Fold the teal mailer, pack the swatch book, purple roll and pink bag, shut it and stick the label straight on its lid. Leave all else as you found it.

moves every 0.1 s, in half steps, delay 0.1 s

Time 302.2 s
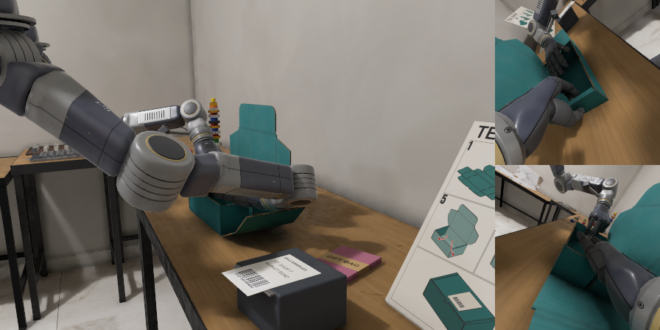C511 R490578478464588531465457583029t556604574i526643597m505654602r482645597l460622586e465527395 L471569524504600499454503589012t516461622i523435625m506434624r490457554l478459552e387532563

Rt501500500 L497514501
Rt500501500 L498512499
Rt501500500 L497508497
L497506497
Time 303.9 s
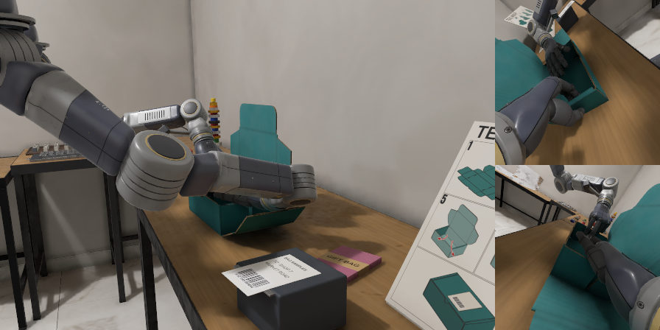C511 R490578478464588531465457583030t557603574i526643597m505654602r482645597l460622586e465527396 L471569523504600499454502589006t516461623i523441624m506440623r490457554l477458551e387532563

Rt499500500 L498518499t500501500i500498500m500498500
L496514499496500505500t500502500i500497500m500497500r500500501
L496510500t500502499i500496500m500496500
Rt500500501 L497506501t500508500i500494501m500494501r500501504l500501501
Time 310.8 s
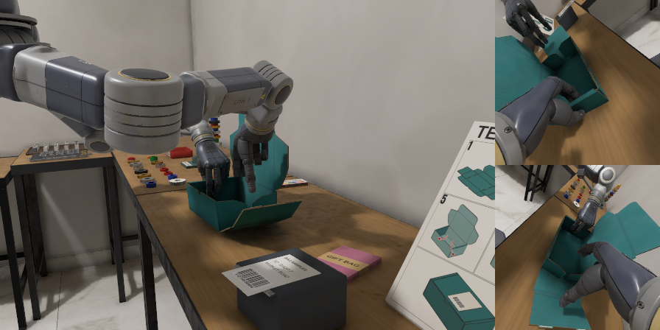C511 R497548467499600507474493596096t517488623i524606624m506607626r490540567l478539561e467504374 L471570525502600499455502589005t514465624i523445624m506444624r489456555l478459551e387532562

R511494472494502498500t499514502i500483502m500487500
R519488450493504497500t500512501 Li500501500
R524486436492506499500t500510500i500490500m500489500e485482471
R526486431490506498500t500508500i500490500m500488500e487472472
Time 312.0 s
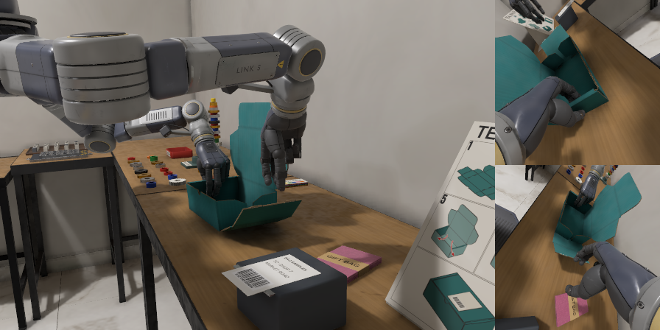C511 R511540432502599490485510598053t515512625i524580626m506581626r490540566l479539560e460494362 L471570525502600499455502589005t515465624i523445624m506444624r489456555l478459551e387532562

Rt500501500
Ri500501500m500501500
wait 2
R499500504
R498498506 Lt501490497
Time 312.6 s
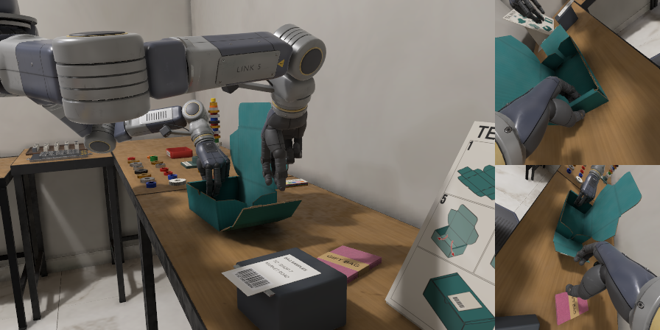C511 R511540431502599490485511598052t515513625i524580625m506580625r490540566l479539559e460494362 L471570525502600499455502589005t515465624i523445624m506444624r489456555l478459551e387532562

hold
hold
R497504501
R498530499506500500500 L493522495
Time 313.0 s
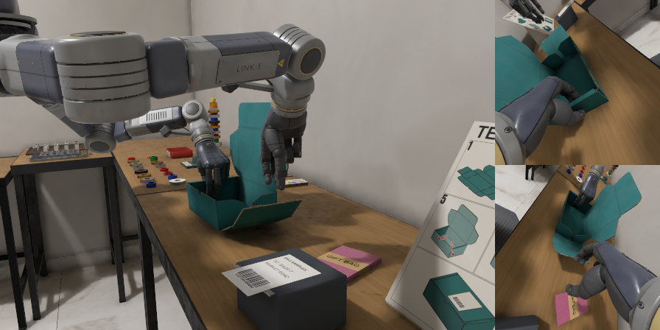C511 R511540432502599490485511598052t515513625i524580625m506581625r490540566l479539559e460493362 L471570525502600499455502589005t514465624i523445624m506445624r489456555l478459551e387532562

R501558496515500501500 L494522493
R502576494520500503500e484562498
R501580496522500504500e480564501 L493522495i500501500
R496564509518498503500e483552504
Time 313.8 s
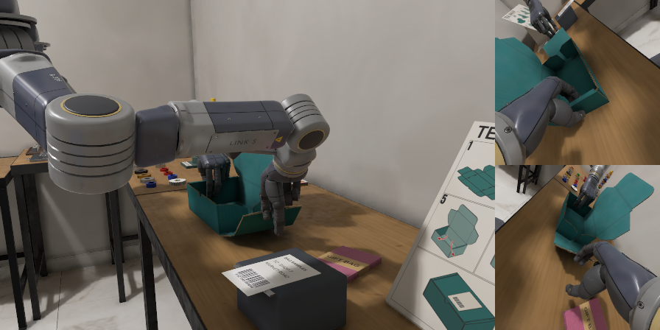C511 R510561435499600510484490598051t515513625i523580625m506579625r490540566l479539559e455511362 L472570524502600499455502589006t514466624i523446624m506445624r489456555l478459551e388532562

R478466552494496500500e522474510 Lt502489497m500501500
R479464550492496499500m501503501e525468514
R477466549492496499500e524470516
R478470552496494500500e524476520 Lt501490497
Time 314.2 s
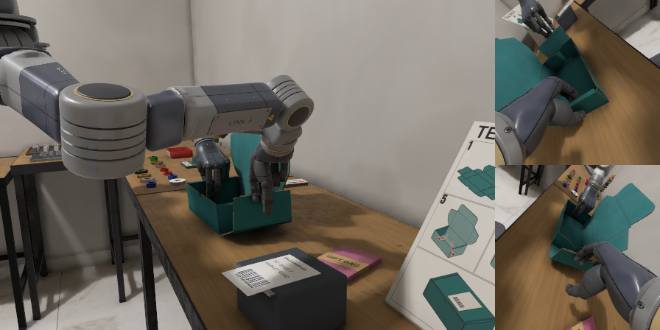C511 R505554445499600508482492598051t515513625i523580625m506579625r490540566l479539559e459507364 L472570524502600499455501589006t514466624i523446624m506445624r489456555l478459551e388532562

R478476554498494499500
R476484557502494501500
R476492557504494501500i501502501
R478504554508494501500i501502501m500500499
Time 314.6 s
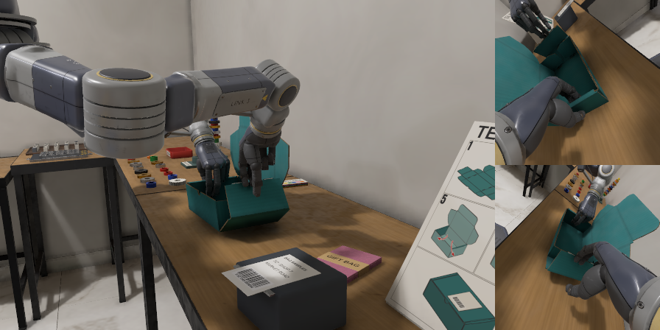C511 R499548458499600505477495597052t515513625i523579625m507581626r490540566l479539559e464504369 L471570524502600499455502589006t514467624i523446624m506445624r489456554l478459551e388533562

R478516552514492503500m500499500e507524522 Lt502489497
R480528548519490505500m500499500
R484536543523490507500i500501500
R484538541523490507500
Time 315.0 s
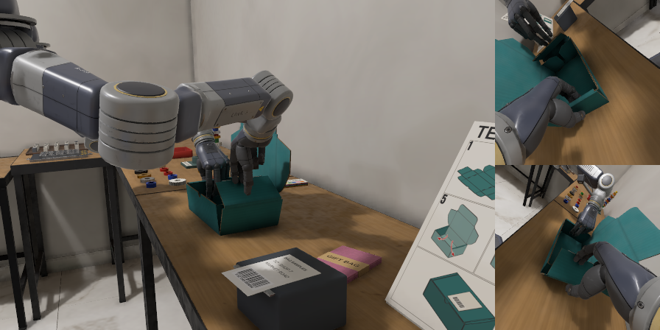C511 R495551469496599515472484595053t515513625i524581626m507581626r490540566l479539559e465509374 L472570523502600500455501589006t514467624i523446624m506446624r489456555l478458551e388533562

R487540540518488505500
R490538532500488500500
R495536519485492494500i500499500
R501534503479494492500e519476518
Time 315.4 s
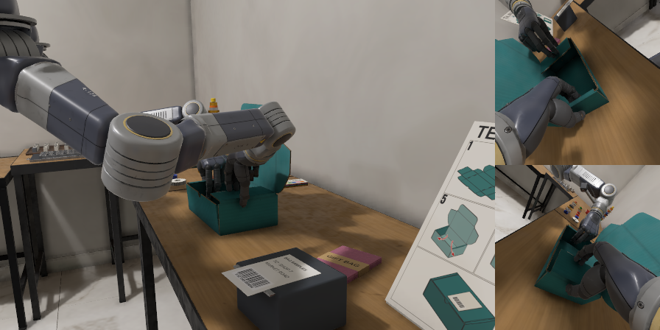C511 R492559478491596525464474590053t515512625i524582626m507580625r490540566l479539559e465518381 L472570523502600500455501589006t514467624i523446624m506446624r489456555l478458551e388533562

R506532489481496493500t500501500m500499500
R510526478493500497500t500505499i499498499m500497499r500500499
R513520473502500501500t500501500i500499500m499500500
R509510482504500501500
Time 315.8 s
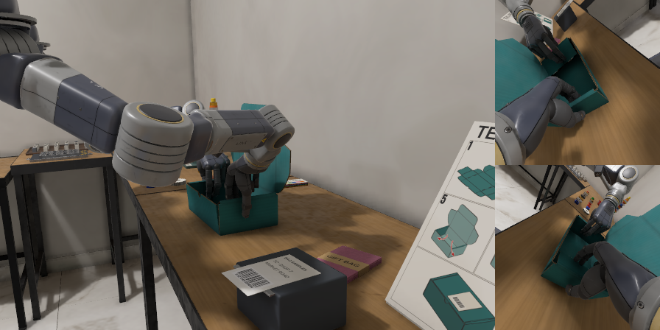C511 R492565477495599514461485591053t515512625i524581626m507580625r490540566l479539559e467516383 L472570524502600500455501589006t514467624i523446624m506446624r489456555l478458551e388532562

hold
Rr500500501
Rm500497500
R503502497500500500500t500504500i500500499m500499500
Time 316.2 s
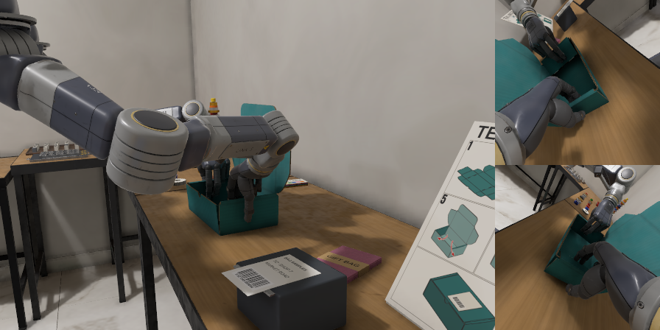C511 R494567474494598516461483590054t515513625i524582626m506583626r490540566l479539559e466517382 L472570524502600500455501589006t514467624i523446624m506446624r489456555l478458551e388532562

R508494490507500503500t500511500
R514486486515500506500t500512500m500499500
R511488489511500504500t500511499m500499499
Rt500499499i500497500m500498499r500500499
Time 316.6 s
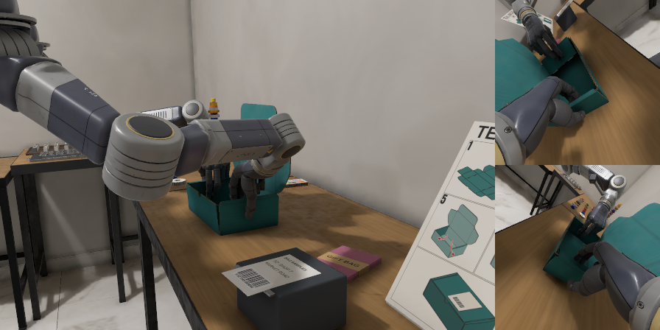C511 R496565472491597523461475589045t515524625i524583625m506584626r490540566l479539559e464519381 L472570523502600500455501589006t514467624i523446624m506446624r489456555l478458551e388532562

Rt500501499i499495500m500495499r500500498l500500499
Rt500500499r500500497l500501498
R500500500t500503499i499494500m500494499r500500497l501500498
R500502500i500495500r500500497l501501498
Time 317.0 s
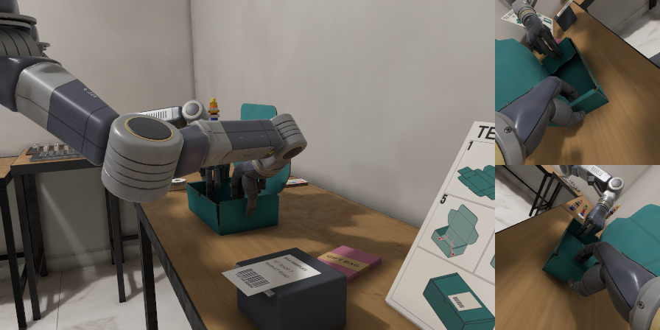C511 R496565472491597524461475589042t515526623i524582625m506583625r490540564l478540558e464519381 L472570523502600500455501589006t514467624i523446624m506446624r489456555l478458551e388532562

R501512498t500501500m500495500r500501498
R501524498l500500499
R500526500493500497500l500500499
R499522502487500495500e511486506
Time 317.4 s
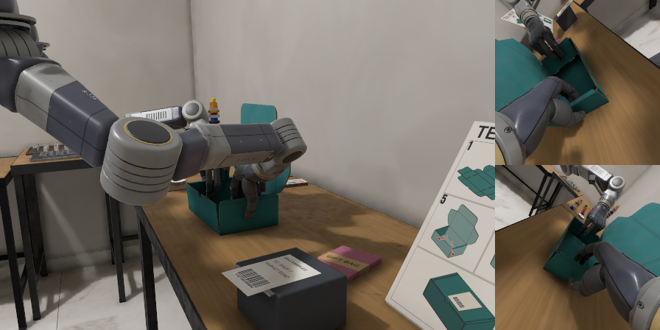C511 R496567472491597523461475589038t515527623i524580625m506580625r490541562l479540556e463520381 L472570523502600500455501589006t514467624i523446624m506446624r489456555l478458551e388532562

R499516504483500494500t500502500i500496500m500497500
R499518504479500492500m500497500
R498522506479500494500t500502500i500497500m500497500
R498526506478500496500t500502500i500497500m500497500
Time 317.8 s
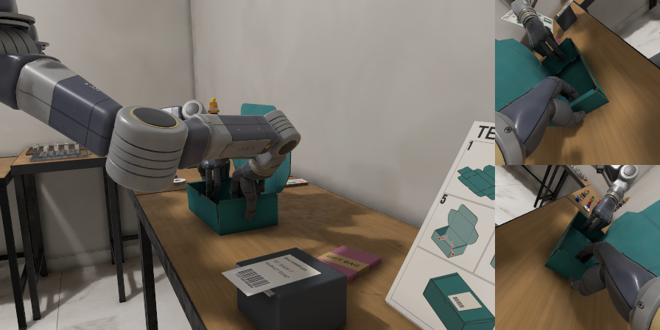C511 R496568472497599513460487591033t515529623i524577625m506577625r490541559l479540555e466517382 L471570524502600500455501589006t514467624i523446624m506446624r489456555l478458551e388532562

R499532504480500497500t500502500i500497500
R497538503484500498500t500502500i500497500m500497500
Rt500503500i499497500
Ri499497500m500497500
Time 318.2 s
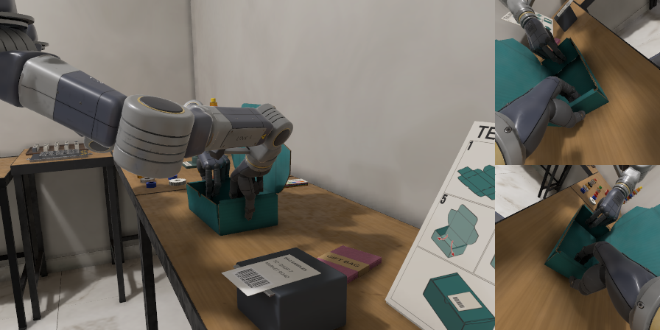C511 R496568474503600505460497592028t516531623i524574625m506574625r490542556l479540555e468513384 L471570524502600499455501589006t514467624i523446624m506446624r489456555l478458551e388532562

Rt500503500i500497500
Ri500497500m500497500
Rt500502499i500497499m500497499
Rt500502499i500497499m500497499
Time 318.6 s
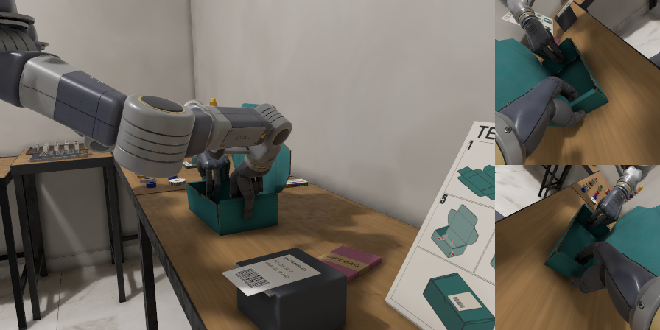C511 R496569474503600504460497592023t516534623i524572625m506572625r490542556l479540555e468513384 L471570524502600499455501589006t514467624i523446624m506446624r489456555l478458551e388532562

Ri500497500
Rt500501500
Rt500502500m500498500
Rt500503499i500497499m500497499
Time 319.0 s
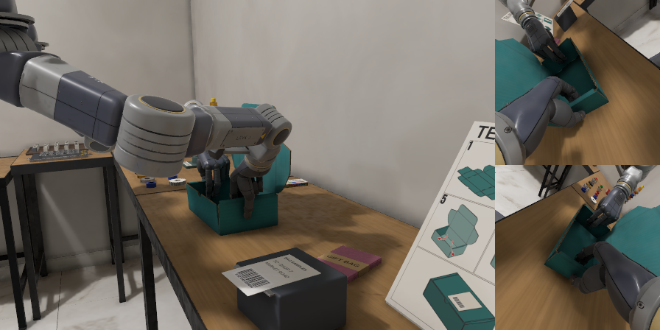C511 R496569474503600504460497592019t516535623i524570625m506570624r490542556l479540555e468513384 L471570524502600499455501589006t514467624i523446624m506446624r489456555l478458551e388532562

Rt500505499i500496499m500497499
R498528495t500506498i499496499m500496499r500499505
R498524495t500507498i499496499
R497520497t501508498m500497500
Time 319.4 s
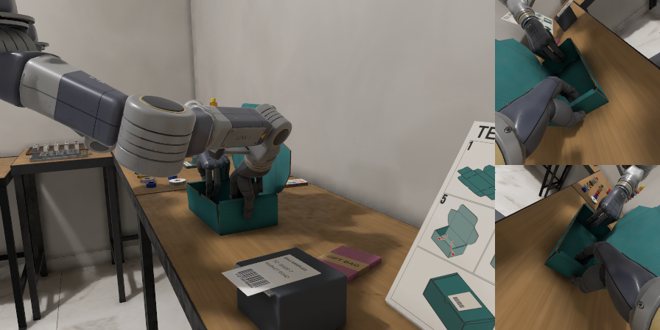C511 R496569474503600504460498592016t515536623i523567625m506567624r490542556l479540555e468513384 L471570524502600499455501589006t514467624i523446624m506446624r489456555l478458551e388532562

R497516497t501509497i500496499m500497499r500499503l500500499
R497514497t501511497i500496499m500496499
R496512499t501512496i500495499m500496498r500500502
R498510499t502513496i499495499m500496499
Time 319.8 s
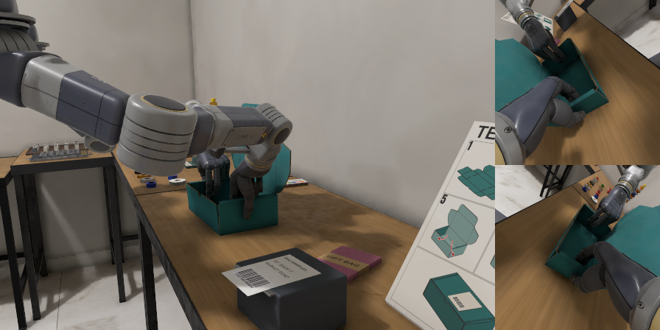C511 R495569474502600503460499592013t515537623i523565624m506565624r490542557l478540554e469513385 L471570524502600499455501589006t514467624i523446624m506446624r489456555l478458551e388532562

R497506501t502515495i499495499m500496499l501501499
R497504501t502516494i499495499m500496499
R497504503t502517494i500494499m499495499r500500501
Rt503519492i500493498m499494498l500500499
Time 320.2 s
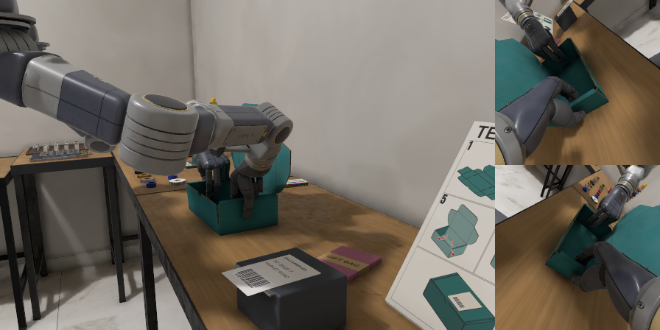C511 R495568473502600502460499592010t515538623i523563624m506563623r490543558l479541554e469512385 L471570523502600500455501589006t514467624i523446624m506446624r489456555l478458551e388532562

R497508503t503520492i499493498m500494498r499500500
R497514503t503522491i499492498m500493498l500500499e501500503
R497520501t504523490
R497526501t504524489r500499500l500501499
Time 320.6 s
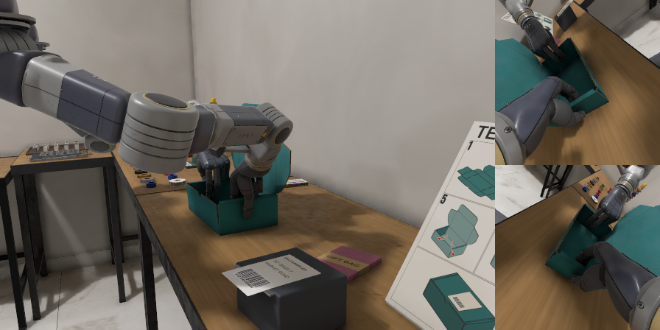C511 R495569474502600502460499592008t515538623i523561624m506561623r489543557l478541553e469512385 L471570524502600500455501589006t514467624i523446624m506446624r489456555l478458551e388532562

R497528501t503524489i499492497m500493497
Rt503525489i499492497m500493497r500499500
Rl500500499
Rr500499500
Rt503523490
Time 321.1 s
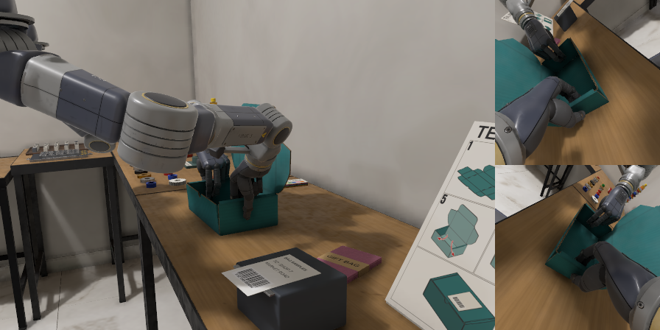C511 R495569474502600502460499591007t515538623i523559624m507560623r489544556l478542551e469512385 L471570524502600499455501589006t514467624i523446624m506446624r489456555l478458551e388532562

R496524500t501511496i500497499m500497499r500499500
R496520499t500499500i500501500m500501500r500500501l500500501
R498516499t500499500i500502500m500502500r500500501
R498512499t500498500i500503500m500503500r500500501
R496508499t500498499i500504500m500504500
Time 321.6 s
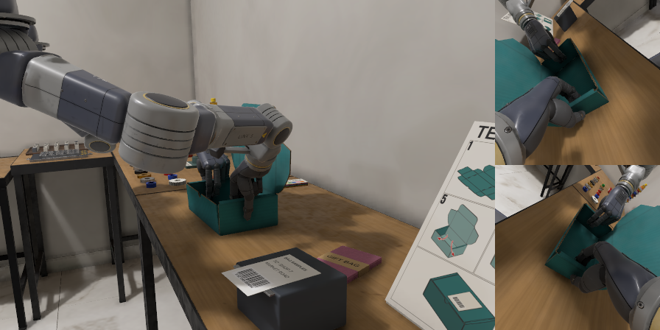C511 R495569474502600502460499592012t515535624i523561624m507562623r489544555l477542552e469512385 L471570524502600499455501589006t514467624i523446624m506446624r489456555l478458551e388532562

R497504497t500492500i500507501m500507501r500498503l501500501
R499500497500500504500t500491501i500509502m500508502r500498505l502498503
R498496499i500508501m500507502r500498508l501499503
R497496501i500506501m499505502r500498507l501497504
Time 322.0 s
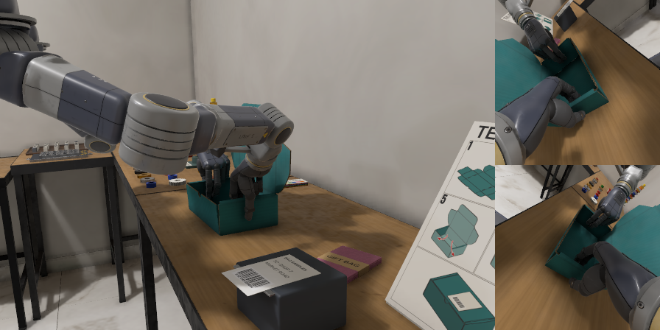C511 R495568474501600502460498592026t515528624i523569625m507569624r490542557l478541553e469512385 L471570524502600500455501589006t514467624i523446624m506446624r489456555l478458551e388532562

R497494501i500502500m499503501r501497509l501498503
Ri500499500r500499509l501499503
Ri500497500m500499500r500501507
Rr500501506
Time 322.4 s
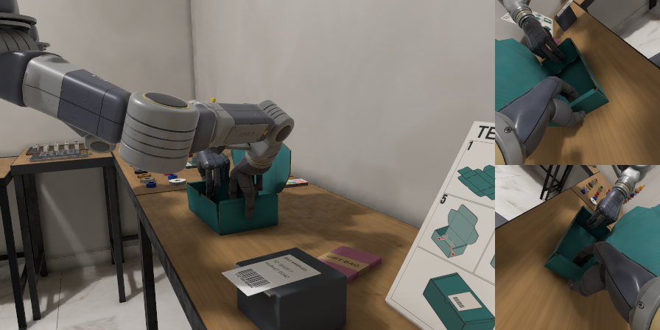C511 R495567474500600503460498592035t514525624i523574626m506575626r490539567l479538558e469512385 L471570524502600500455501589006t514467624i523446624m506446624r489456555l478458551e388532562

Rm500497500l500500501
Ri500497499m500497499
R500504500m500497499r500502502
Rm500497499r499502501
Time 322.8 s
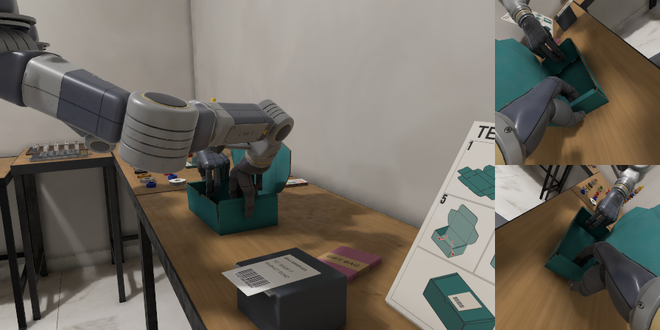C511 R495567474500600503460497592033t514524624i523572625m506573626r491539570l479539559e469512384 L471570523502600500455501589006t514467624i523446624m506446624r489456555l478458551e388532562

Ri501498500r499501500
Rm501497499
Rt501501500i500499500m501498499r500500499
R501502498506500502500t501502500r500500498
R502498494514500508500t501507499i499497500m499497500r500500497l500501499
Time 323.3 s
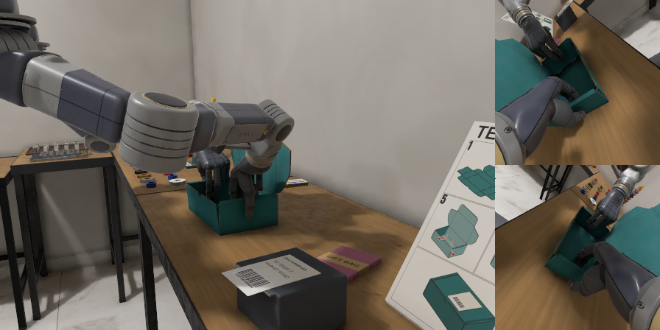C511 R495567474500600503460497592032t515525624i524571625m507571625r490540568l479539559e469512384 L471570524502600500455501589006t514467624i523446624m506446624r489456555l478458551e388532562

R504494491518500509500r500500497l500501498
R504492489519500507500t500505499i499496499m500496499r500500497l501501498
R504492489519500507500t500504499i500495499m500495499r500500497l501500498
R504494489516500508500t500504499i500495499m500494498r500500497l500500498e488514491
